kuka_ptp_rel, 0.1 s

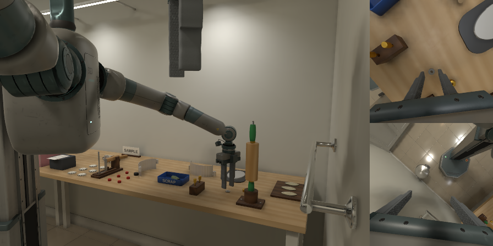R joints 5 111 29 130 -52 100 -132, 327 -407 528, 0 0 -100, 0 100 0, 128. L joints 72 48 -98 66 -93 65 141, 664 460 36, -1 0 -100, 85 52 -1, 45. Torso joints 786. Base. Camera 279 -780 491, 13 98 -11, 99 -14 0

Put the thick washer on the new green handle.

; hold
